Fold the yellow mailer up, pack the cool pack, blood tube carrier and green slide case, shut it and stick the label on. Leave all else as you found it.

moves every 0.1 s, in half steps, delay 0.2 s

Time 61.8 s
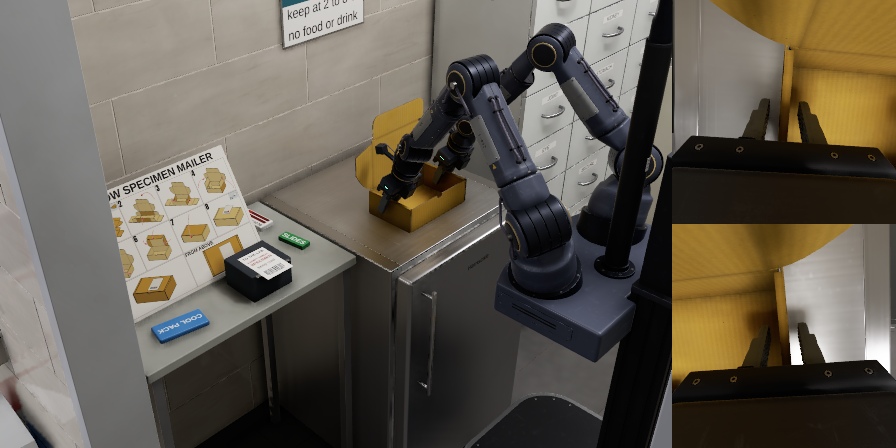C532 R565765740476593526573500568034e622652691 L525764701476594526573500569034e562651636

R510426480488500488500e524478484 L485456432494480486500
R506428480 L465492408500472490540
R502454486 L459512397504466492540
L457518395504466492540
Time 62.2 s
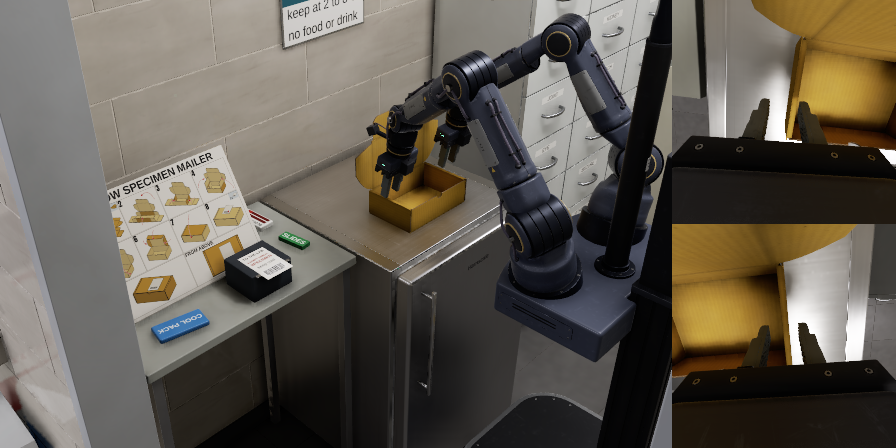C532 R568750736486598515573500568034e629646688 L523752689486598515565497576034e559646623

L459520399504466492540
L459518399502466492536
L461516395502466494500
L461512395502466494500
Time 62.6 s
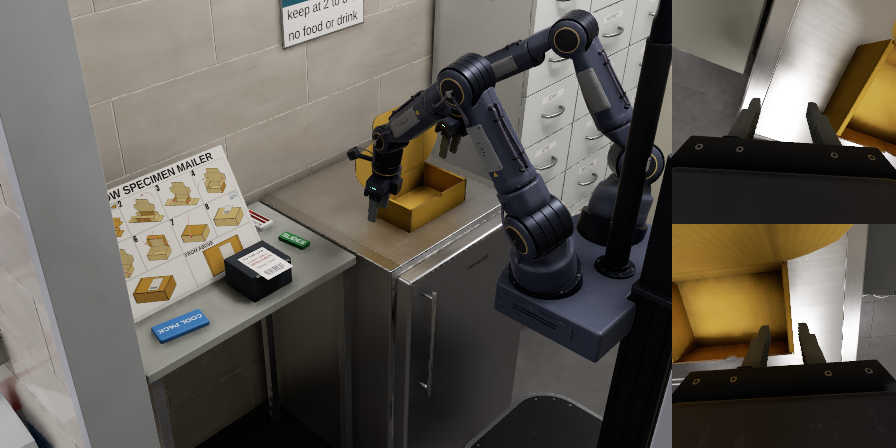C532 R568746735487598515573500568034e629646688 L514756667489598515543491590070e556644612

L461508397502466492500
L461506395500464492500
L463504397500466494500
L463502395500466494500
